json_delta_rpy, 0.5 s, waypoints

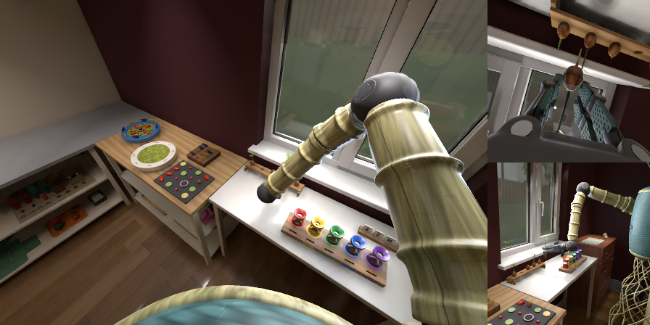R 833 -35 1004, 90 -31 -29, 33 94 0, 31. Base. Camera 132 19 1668, 73 17 -67, 23 -97 0

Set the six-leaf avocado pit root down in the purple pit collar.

{"arm": {"position": {"x": -116.2, "y": -158.2, "z": 17.4}, "rotation": {"roll": -0.1, "pitch": -0.1, "yaw": -0.5}, "grip": 0.25}}
